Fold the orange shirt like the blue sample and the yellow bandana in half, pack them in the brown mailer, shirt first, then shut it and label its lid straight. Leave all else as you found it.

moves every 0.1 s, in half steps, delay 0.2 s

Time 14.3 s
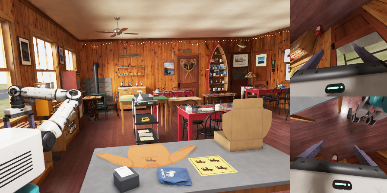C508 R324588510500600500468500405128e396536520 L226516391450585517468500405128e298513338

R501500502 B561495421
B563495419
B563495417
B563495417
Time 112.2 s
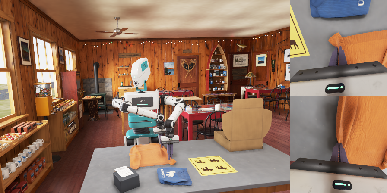C508 R530664642507600501401507487003e455573636 L539664585501600498401501487004e571573650

R478482498504500481500 L477480496500500478500
R478482498504500481500 L477480496500500477500
R478484498503500484500 L478482498500498477500
R482488498501500487500 L480486499500498483500
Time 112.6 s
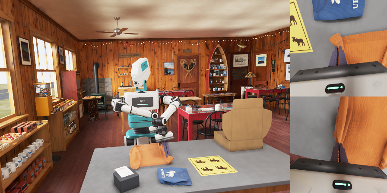C508 R526659641520598503403520488003e441571632 L535659585517598498402517487004e560569648

R487492499503500490500 L487490499499500487500
R493496498
L499500498501500497500
R500500500
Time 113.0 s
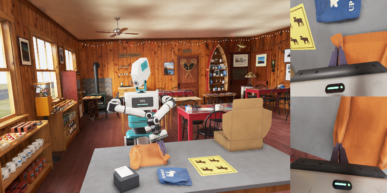C508 R522656641530595504405530488003e430571631 L531655585531595497406530486004e549569647

hold
hold
R500500500499500498500
hold
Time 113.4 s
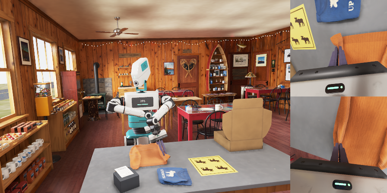C508 R522656641530595505405530488003e430571631 L530655584532595498406531486004e547570647

hold
hold
hold
R495502498499500498500 L494500500498500501500
R489502498500500494500 L485502499
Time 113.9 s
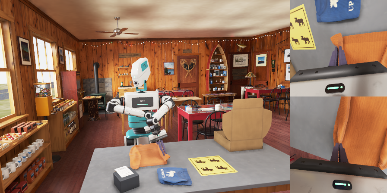C508 R522656641531595505406531488003e429571631 L531655584532595498406531486004e547570647

R480504497498500488500 L475504497497500499500
R473504497497500486500 L469506497496500500500
R471506498499500485500 L468506495494500500500
R473508497499500485500 L471510496496500500500
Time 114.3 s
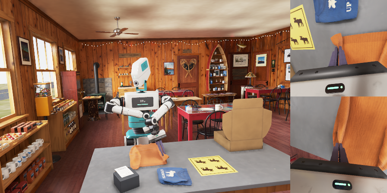C508 R519656640535594503407535488003e424572631 L528656584532595497406531486004e545570647

R473512497497498486500 L471514496496500500500
R475514497497498486500 L471516496496500500500
R478516498498500488500 L473518497496500500500
R478516498498500490500 L477520496
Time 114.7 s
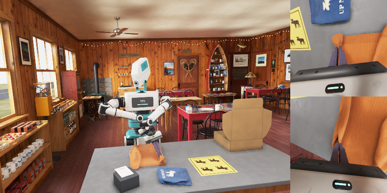C508 R513658640545589502412545486003e411575633 L521658583532595493406530484004e540572647

R482514498499500492500 L481518496497500499500e482526505
R487510499500500494500 L486512497
R493504498 L493506498
hold
